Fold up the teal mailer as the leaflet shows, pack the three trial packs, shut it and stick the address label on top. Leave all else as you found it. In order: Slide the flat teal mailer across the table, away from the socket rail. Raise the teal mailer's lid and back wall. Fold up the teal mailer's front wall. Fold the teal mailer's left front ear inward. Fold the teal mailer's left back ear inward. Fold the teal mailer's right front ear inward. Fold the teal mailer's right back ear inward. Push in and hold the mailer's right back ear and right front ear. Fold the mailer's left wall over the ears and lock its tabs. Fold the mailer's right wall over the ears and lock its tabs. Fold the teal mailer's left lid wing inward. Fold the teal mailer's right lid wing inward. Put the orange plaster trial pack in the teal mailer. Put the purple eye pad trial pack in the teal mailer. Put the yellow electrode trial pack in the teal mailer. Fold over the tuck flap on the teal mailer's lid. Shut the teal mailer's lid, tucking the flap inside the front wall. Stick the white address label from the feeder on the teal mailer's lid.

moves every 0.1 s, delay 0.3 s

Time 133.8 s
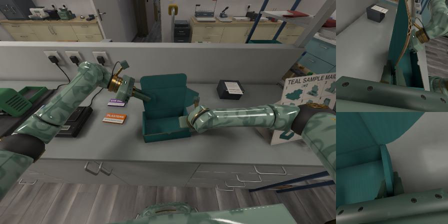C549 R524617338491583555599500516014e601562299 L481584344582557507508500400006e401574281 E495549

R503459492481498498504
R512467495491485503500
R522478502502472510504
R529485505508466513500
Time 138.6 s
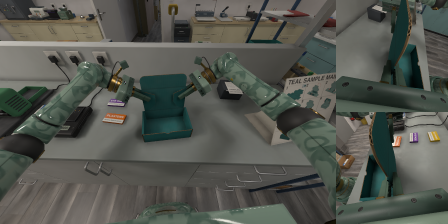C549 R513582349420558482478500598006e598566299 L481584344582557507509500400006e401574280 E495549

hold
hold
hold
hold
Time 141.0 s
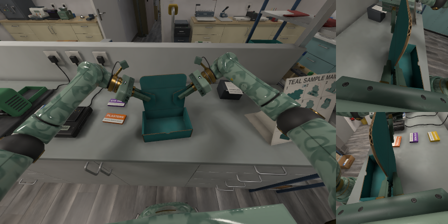C549 R513582349420558482478500598006e598566299 L481584344582557507509500400006e401574280 E495549

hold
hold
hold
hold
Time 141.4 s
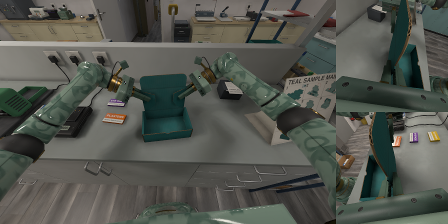C549 R513582349420558482478500598006e598566299 L481584344582557507509500400006e401574280 E495549

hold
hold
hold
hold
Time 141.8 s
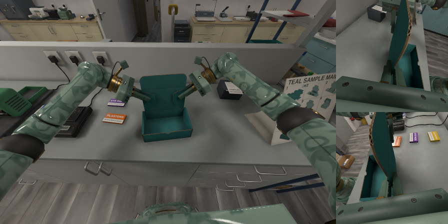C549 R513582349420558482478500598006e598566299 L481584344582557507509500400006e401574280 E495549

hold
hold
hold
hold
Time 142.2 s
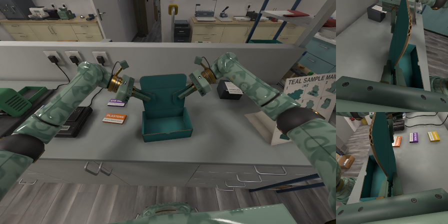C549 R513582349420558482478500598006e598566299 L481584344582557507509500400006e401574280 E495549

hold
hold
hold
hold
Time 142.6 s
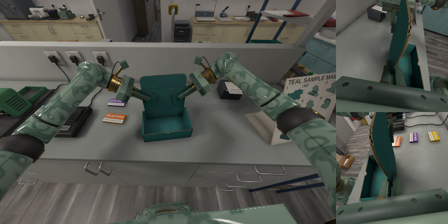C549 R513582349420558482478500598006e598566299 L481584344582557507509500400006e401574280 E495549

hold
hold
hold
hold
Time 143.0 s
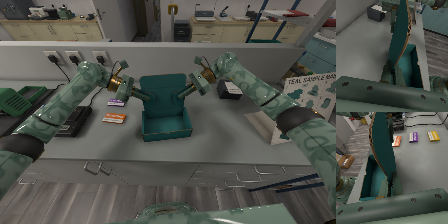C549 R513582349420558482478500598006e598566299 L481584344582557507509500400006e401574280 E495549

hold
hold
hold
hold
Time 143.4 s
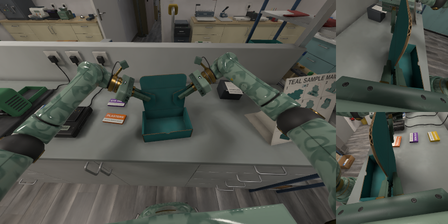C549 R513582349420558482478500598006e598566299 L481584344582557507509500400006e401574280 E495549

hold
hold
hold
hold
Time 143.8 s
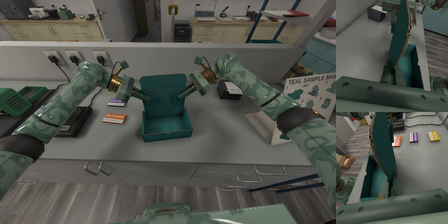C549 R513582349420558482478500598006e598566299 L481584344582557507509500400006e401574280 E495549

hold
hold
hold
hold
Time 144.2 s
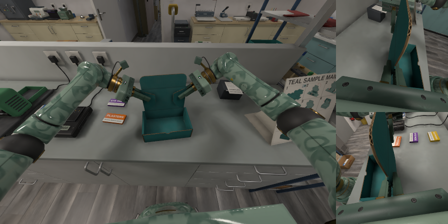C549 R513582349420558482478500598006e598566299 L481584344582557507509500400006e401574280 E495549

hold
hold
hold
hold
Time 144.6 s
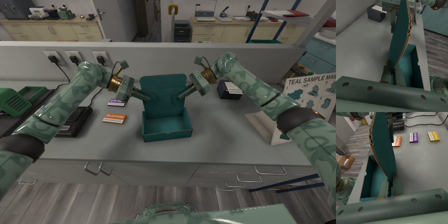C549 R513582349420558482478500598006e598566299 L481584344582557507509500400006e401574280 E495549

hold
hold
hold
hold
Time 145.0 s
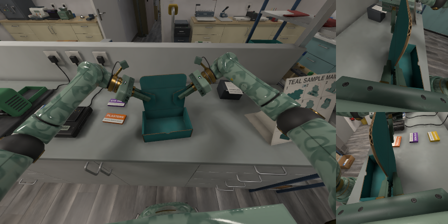C549 R513582349420558482478500598006e598566299 L481584344582557507509500400006e401574280 E495549

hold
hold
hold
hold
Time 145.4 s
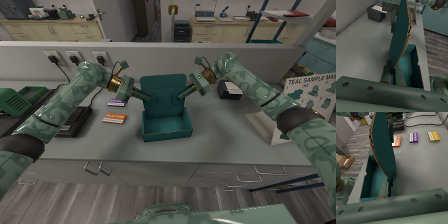C549 R513582349420558482478500598006e598566299 L481584344582557507509500400006e401574280 E495549

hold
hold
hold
L502500498500500500514
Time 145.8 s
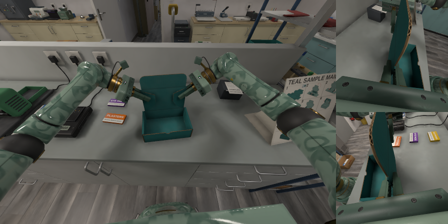C549 R513582349420558482478500598006e598566299 L481584344582557507509500400006e401574280 E495549

L503500496500500500540
L502500492500500500535
L500499488500500500531
L497499485
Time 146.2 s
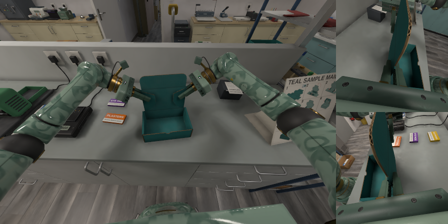C549 R513582349420558482478500598006e597566299 L481584344582557507509500400020e401574280 E495549

L493500484
L479500487
L466500490
L464500492
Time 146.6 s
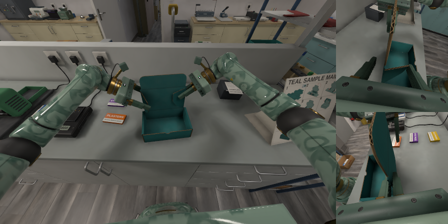C549 R513582349420558482478500598006e597566299 L481584338582557507509500400078e397575277 E495549

L470500494
L473501494
R500499500500500500514 L474502493500500501503
R500500499 L474504491499499505500
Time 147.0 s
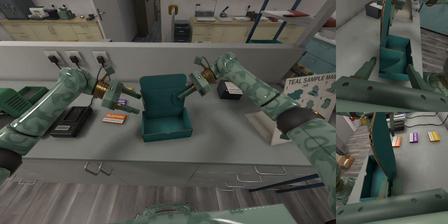C549 R513582349420558482478500598006e598566299 L468584334582557508509500400078e389573269 E495549

R501499497500500500540 L474506490498498509500
R503499492500500500534 L474507489497498513500
R504499487500500500530 L475508487497498514500
R506500486 L476509486497497514500
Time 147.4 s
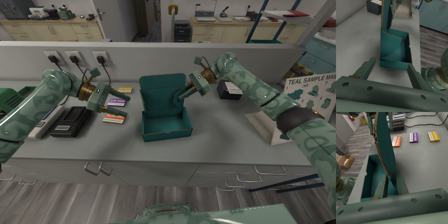C549 R513582348420558482478500598021e598566299 L458585331580560508510500400081e384572264 E495549

R510500487 L476510485497497515500
R523499493 L477512484497497515500
R537499499 L478511483498497514500
R541499499 L478511482498497515500
